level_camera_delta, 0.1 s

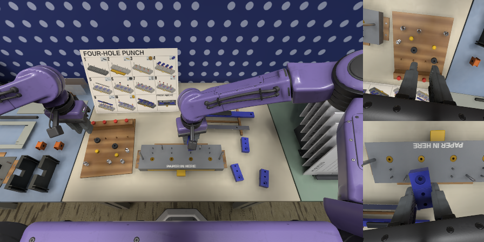R 33 579 292, 1 100 0, -99 1 -17, 30. L -327 499 290, 0 100 0, -100 0 0, 23. Base. Head 0 57. Camera 716, 0 84 54, 100 0 0

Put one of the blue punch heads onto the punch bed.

R433509493501508501470 L500500500500500500500 B500500500
